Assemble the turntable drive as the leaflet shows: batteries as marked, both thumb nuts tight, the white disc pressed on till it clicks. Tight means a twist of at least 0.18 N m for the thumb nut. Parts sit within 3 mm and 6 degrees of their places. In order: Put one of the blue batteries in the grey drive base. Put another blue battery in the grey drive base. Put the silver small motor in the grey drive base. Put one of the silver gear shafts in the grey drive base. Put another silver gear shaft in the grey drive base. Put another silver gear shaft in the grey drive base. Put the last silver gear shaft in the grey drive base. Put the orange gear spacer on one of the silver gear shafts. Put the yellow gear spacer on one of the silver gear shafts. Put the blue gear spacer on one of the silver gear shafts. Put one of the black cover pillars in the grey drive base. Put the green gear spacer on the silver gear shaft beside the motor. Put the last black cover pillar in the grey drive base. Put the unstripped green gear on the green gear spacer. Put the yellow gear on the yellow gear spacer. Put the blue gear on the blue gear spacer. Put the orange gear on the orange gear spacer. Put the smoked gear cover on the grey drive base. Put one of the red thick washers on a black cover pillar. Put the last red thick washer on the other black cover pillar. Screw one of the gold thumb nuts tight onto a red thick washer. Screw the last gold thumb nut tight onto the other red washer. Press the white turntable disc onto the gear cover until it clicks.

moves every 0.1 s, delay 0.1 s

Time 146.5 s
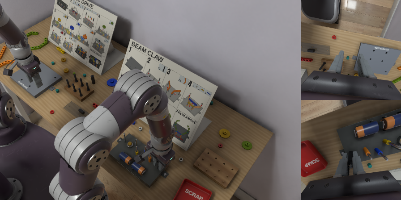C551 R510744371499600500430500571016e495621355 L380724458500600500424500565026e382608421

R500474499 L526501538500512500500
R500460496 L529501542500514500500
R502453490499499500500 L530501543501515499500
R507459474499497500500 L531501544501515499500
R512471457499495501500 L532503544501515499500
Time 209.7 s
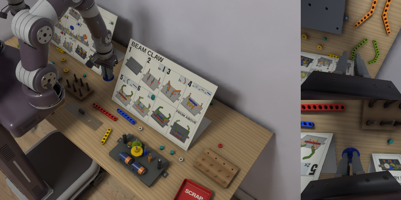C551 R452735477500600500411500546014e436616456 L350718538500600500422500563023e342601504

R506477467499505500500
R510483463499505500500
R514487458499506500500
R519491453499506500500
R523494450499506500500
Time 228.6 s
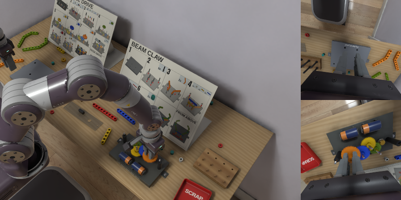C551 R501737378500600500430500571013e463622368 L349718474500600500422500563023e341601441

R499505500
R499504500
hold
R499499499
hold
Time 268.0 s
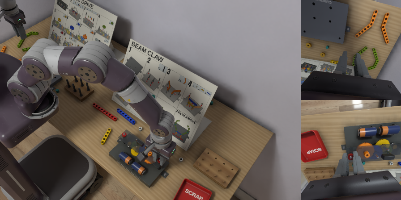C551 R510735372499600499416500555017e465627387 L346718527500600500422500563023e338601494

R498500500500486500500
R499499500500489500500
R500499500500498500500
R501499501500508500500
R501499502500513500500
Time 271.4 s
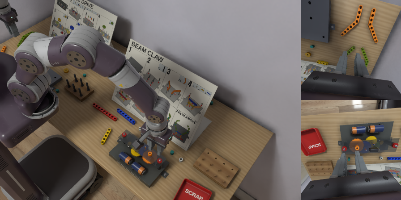C551 R505723378500600499416501554039e459618390 L331723538501600500422501563023e331605503

R465496543500497501500
R465500544501497501500
R464501544501497501500
R463501544501496501500
R464501543501496501500
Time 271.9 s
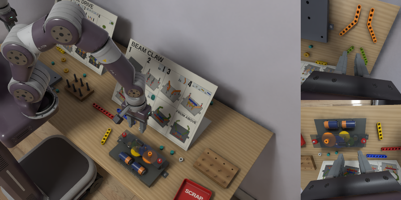C551 R487721400500600498413501549040e448608402 L331723538500600500422500563023e331606503

R464501544501497501500
R464501544501497501500
R464501544501497501500
R464501543502497501500
R464501544502496501500
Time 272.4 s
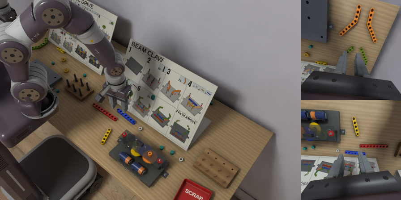C551 R469722423500600498410501544040e438604413 L331723538500600500422500563023e331606503

R464501544502496501500
R464502544501497501500
R464502544501497501500
R464501544501497501500
R464501543502496501500
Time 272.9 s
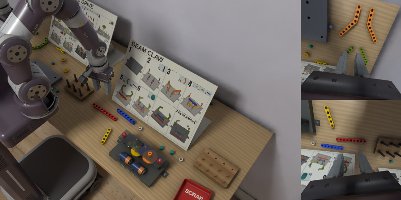C551 R451723446500600498408501538040e428603425 L331723538500600500422500563023e331606503

R464501544502496501500
R464501543502497501500
R464501544501497502500
R464501544501497502500
R464501543502497502500
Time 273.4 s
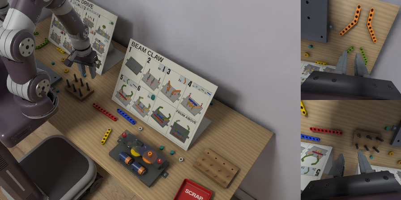C551 R432723469501600498405501532040e420604437 L331723538500600500422500563023e331606503

R464501543502496501500
R464501543501496501500
R464501543501497501500
R464501543501497501500
R464501543501496501500
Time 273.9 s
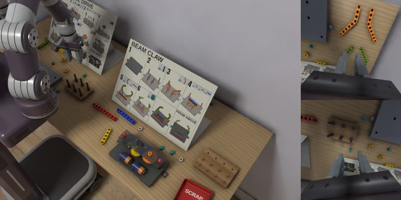C551 R414724491501600499404501527040e410609450 L331723538500600500422500563023e331606503

R464500544501496501500
R465501543501497501500
R465502542501497501500
R466508541501497501500
R469517537501497501500
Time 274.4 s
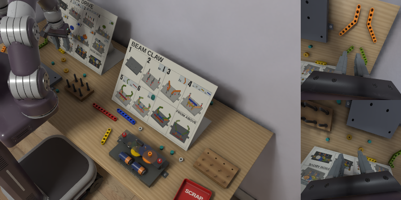C551 R396725514501600498402501521040e401619463 L331723538500600500422500563023e331606503

R480532524
R490542512502499501500
R497539503
R499529500
R500515499
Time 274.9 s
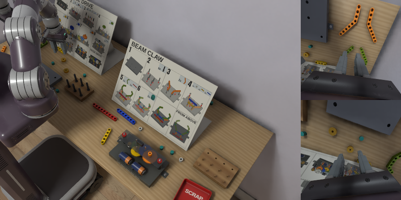C551 R388742523500600499402500518040e395635473 L331723538500600500422500563023e331606503

hold
hold
hold
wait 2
R501499498
hold
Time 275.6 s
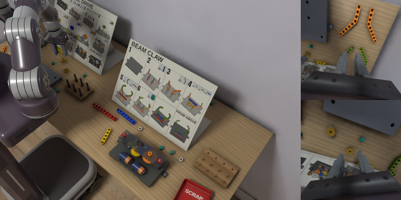C551 R388744523500600500402500518040e395637474 L331723538500600500422500563023e331606503

hold
hold
R500507499
R501514499500500500497
R501517498
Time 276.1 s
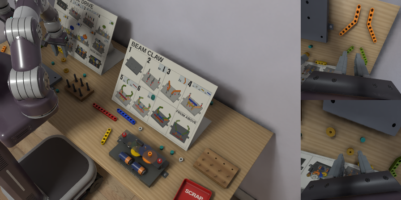C551 R389746523500600499402500518040e395638475 L331723538500600500422500563023e331606503

R500516499
R500514499
R500511499
hold
hold
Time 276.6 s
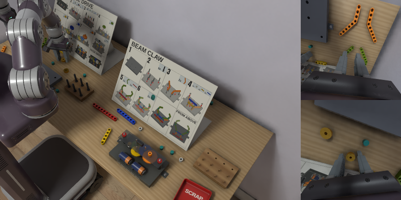C551 R389754523500600499402500518037e395644477 L331723538500600500422500563023e331606503

hold
R500499498500500500463
hold
R500500499
hold
hold
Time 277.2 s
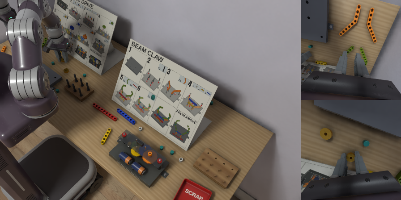C551 R389754522500600499402500518024e395645477 L331723538500600500422500563023e331606503

hold
R500487499
R500473499
R500458499
R501449497
R507446490499500500500
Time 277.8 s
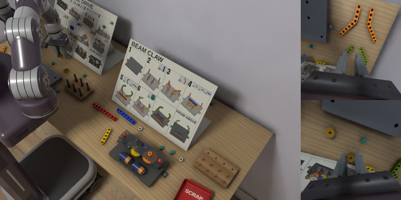C551 R389744523500600500402500518024e395637474 L331723538500600500422500563023e331606503

R514451481
R522467468 L501498499
R529482458
R533493453
R533497452
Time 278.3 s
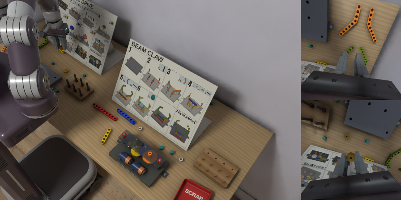C551 R397724511499600500402499518024e401618461 L331723538500600500422500563023e331606503

R534499451
R534499450
R534500450
R534500450
R534499452
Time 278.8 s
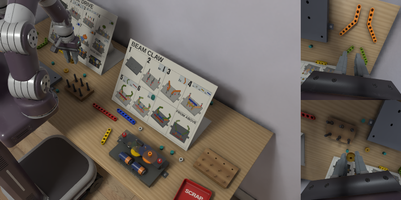C551 R415724486499600500402499518024e410608448 L331723538500600500422500563023e331606503

R534499451
R534500451
R534500451
R534500451
R534499451
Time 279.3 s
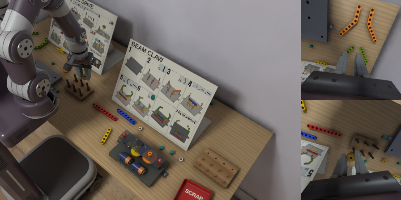C551 R432724461498600500402498518024e419604434 L331723538500600500422500563023e331606503

R534499450
R533500451
R533500451
R534500451
R534499451499500498500
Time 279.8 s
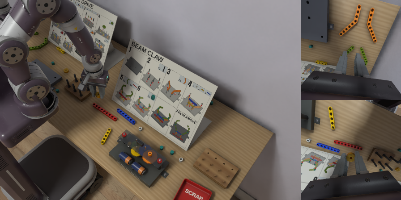C551 R449724437498600501402498518024e428602421 L331723538500600500422500563023e331606503

R534499450
R534499450
R533500451
R533502452
R529504457
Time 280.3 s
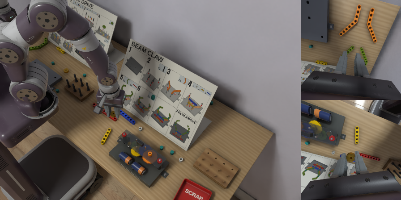C551 R467724412499600502402499518024e437604408 L331723538500600500422500563023e331606503

R519512471
R508518487498500499500
R502514496
R500505499 L499500500
hold
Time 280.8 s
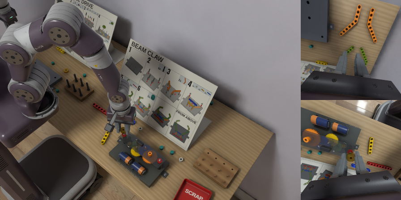C551 R475730400499600500402499518024e446609402 L331723538500600500422500563023e331606503

hold
hold
R501501499
R501504499
R500505499
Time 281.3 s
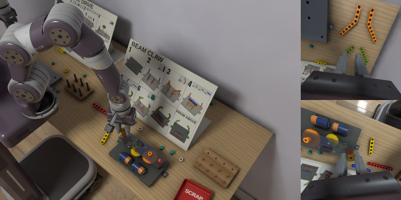C551 R476731400500600500402500518024e447610402 L331723538500600500422500563023e331606503

R500504499
R500504500
R499505500
hold
R500499500
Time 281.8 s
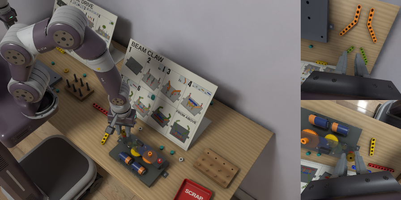C551 R476733400500600500402500518024e448611402 L331723538500600500422500563023e331606503

hold
hold
hold
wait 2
R500499500500505500500
R500500500500519500500
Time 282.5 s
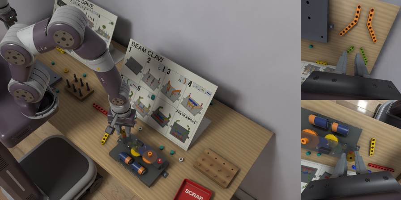C551 R476733400500600499402500518024e448611402 L331723538500600500422500563023e331606503

R500500500500534500500
R500501500500546500500
R500501500500553500500
R500501500500556499500
R500501500500556499500
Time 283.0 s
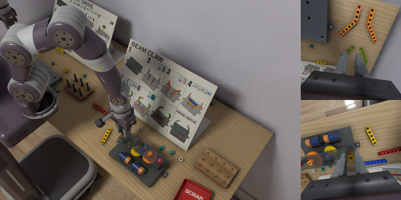C551 R476733400499600499432500574024e449611402 L331723538500600500422500563023e331606503

R500500500500557500500
R500500500501557500500
R500500500501557499500
R500501500500557499500
R500500499500557500500
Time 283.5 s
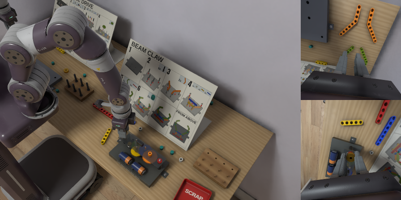C551 R476733400500600500530501596024e448612402 L331723538500600500422500563023e331606503

R500500499500557500500
R500500500500557499500
R500500500500557499500
R500501499500558499500
R500500499500552499500
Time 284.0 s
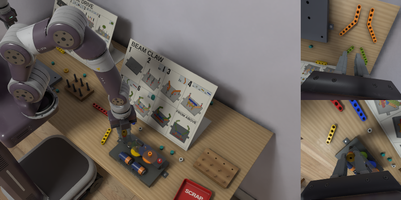C551 R476733400500600499597501523024e448612402 L331723538500600500422500563023e331606503

R500500499500539499500
R500500499500525499500
R500501499500520500500
R500500499500519500500
R500500499500518499500
